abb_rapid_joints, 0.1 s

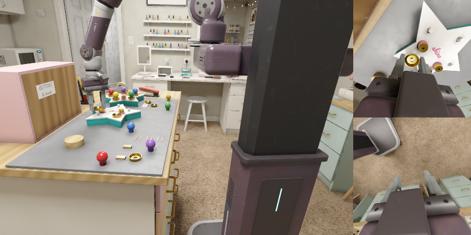R joints 13 23 32 115 0 11 -90, 349 -257 178, 0 0 -100, 98 -22 0, 63. L joints 70 52 30 71 1 26 -41, 213 600 83, 0 0 -100, 49 -87 0, 38. Torso joints 868. Base. Camera -646 351 348, 93 -10 -35, -10 -100 2
T_ROB_R: MoveAbsJ [13.5,22.9,31.6,114.6,-0.5,10.8,-90.3], vmax, fine, tool0;
T_ROB_R: g_MoveTo 63.2;
T_ROB_L: MoveAbsJ [69.8,52.0,30.4,71.3,0.5,26.3,-41.2], vmax, fine, tool0;
T_ROB_L: g_MoveTo 38.0;
Set_torso [867.7];
Set_base [0.0,0.0,0.0];

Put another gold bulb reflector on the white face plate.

T_ROB_L: MoveAbsJ [70.4,51.2,31.4,72.2,3.2,24.0,-44.3], vmax, fine, tool0;
T_ROB_L: g_MoveTo 31.0;
